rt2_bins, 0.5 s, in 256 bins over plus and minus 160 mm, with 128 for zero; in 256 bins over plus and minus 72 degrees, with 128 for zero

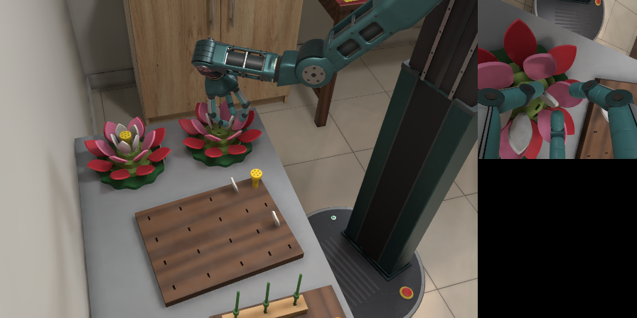R 325 -330 124, -18 31 -93, 50 85 18, 38, tips 0 -28 152, 22 13 152, -25 15 152. Base. Camera 913 504 1057, -40 -55 -74, -83 56 3

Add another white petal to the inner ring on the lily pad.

0 162 171 156 125 125 155 179 128 127 128 130 128 129 127 128 128 128 128 128
